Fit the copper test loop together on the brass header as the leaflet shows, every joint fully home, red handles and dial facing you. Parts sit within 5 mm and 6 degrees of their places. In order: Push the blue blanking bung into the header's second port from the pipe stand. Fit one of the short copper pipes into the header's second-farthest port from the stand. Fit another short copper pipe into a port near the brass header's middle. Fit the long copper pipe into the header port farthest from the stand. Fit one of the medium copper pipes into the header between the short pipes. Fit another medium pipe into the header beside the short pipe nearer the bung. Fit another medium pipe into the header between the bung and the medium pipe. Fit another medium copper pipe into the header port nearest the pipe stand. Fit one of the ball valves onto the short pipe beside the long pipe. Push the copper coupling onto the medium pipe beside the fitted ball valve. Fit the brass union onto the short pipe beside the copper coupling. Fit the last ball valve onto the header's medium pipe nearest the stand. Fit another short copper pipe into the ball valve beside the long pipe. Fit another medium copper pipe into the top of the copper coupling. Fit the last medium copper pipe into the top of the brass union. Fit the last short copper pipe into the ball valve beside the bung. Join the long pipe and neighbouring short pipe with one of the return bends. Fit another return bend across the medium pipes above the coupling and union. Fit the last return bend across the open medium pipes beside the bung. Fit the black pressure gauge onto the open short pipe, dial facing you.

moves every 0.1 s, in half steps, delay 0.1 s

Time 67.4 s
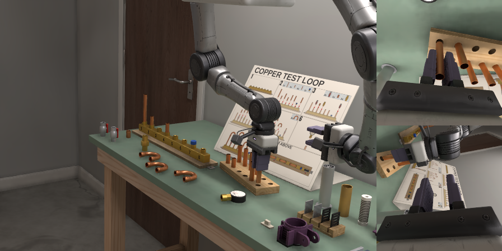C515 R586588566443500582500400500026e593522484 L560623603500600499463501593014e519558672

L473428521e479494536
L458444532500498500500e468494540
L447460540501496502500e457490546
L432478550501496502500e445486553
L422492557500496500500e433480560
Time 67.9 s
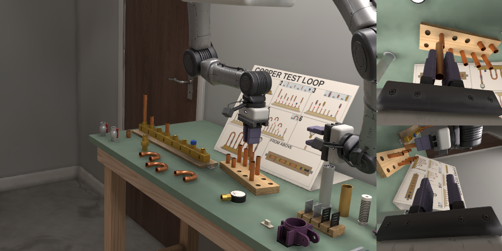C515 R586588566443500582500400500026e593522484 L549607611500600499460501592014e509556684

L417500563500496500500e426472564
L415502564500496500500e426464564
L415502564500494500500e425456563
L414504567e425450563
L417504572500496500500e430444562
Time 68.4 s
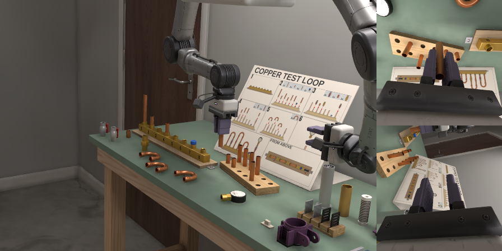C515 R586588566443500582500400500026e593522484 L526607628500600499456501590014e488545702

L422502576500496500500e433436560
L426502579501496502500e437430558
L429502581500496500500e444426554
L434504585500496500500e450420553
L439504589500494500500e454416548
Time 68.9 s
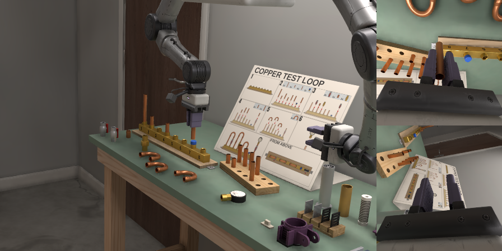C515 R586589566443500582500400500026e593522484 L505608650500600499453501588014e471525718

L445502593e461416544
L450502597500496500500e467418538
L454502599500496500500e471420533
L459502601502496499500e477424528
L465502602502494499500
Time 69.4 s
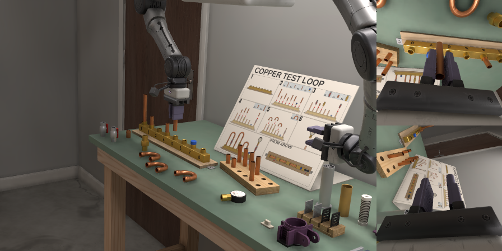C515 R586589566443500582500400500026e593522484 L491608676500600499449501586014e463503728

L468502603
L470502603500496500500
L470502603500496500500
L471504605501496502500
L472506602501496502500
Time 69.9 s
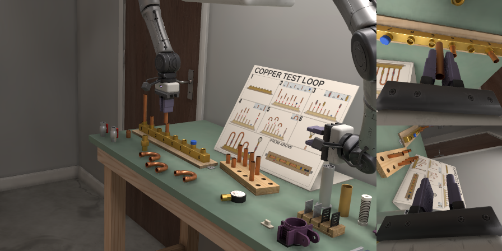C515 R586589566443500582500400500026e593522484 L482609704501600500446501584014e459488732

L476510593500496500500
L479514578
L487520549
L494524522
L497516506
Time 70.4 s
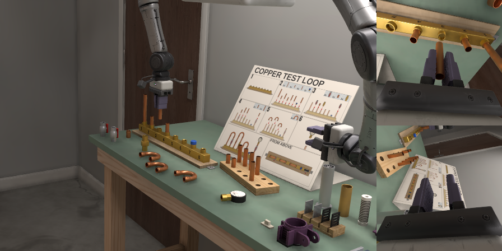C515 R586589567443500582500400500026e593522484 L477613725500600500444501583014e460488732

hold
hold
hold
L502514499
L502528499
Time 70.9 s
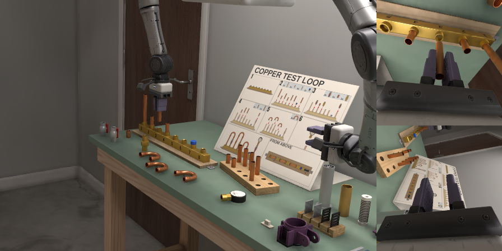C515 R586589566443500582500400500026e593522484 L477615725500600500444500583014e461490732

L502530499
L500526500
L498520501
L500516500
L500514500
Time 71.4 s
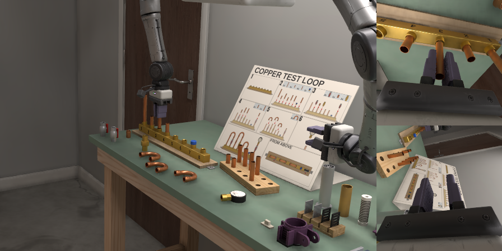C515 R586588566443500582500400500026e593522484 L477622725500600500444500583014e463496731

L500516500
L500516500
L500514500
hold
hold
